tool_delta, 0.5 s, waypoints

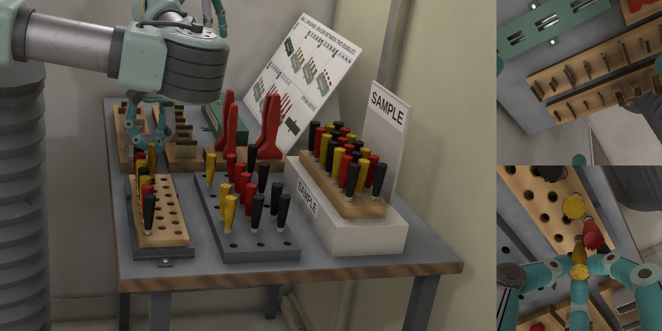R -133 442 1077, 0 100 0, -69 0 73, 14, tips 0 -15 146, 14 8 146, -12 7 145. L -83 309 1417, 0 100 0, 32 0 -95, 142, tips 0 82 147, 71 -41 147, -71 -41 147. Base. Camera 557, 4 40 92, 100 -10 0

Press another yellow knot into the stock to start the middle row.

R500500521500500500486t500519489i477484483m519489487 L500500500 B500500500
